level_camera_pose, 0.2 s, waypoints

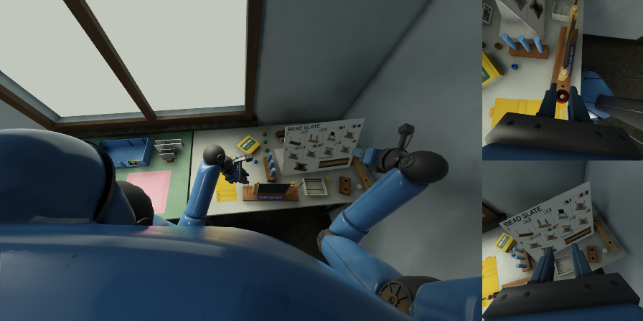R 436 489 317, 12 74 66, 99 -1 -17, 34. L 18 656 288, 49 87 1, -1 1 -100, 24. Base. Camera 868, 0 87 50, 100 0 0
R609622329512574566599499483034 L505664322549587501499501400024 B500500500

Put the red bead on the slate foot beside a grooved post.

L507665322549587501499501400020
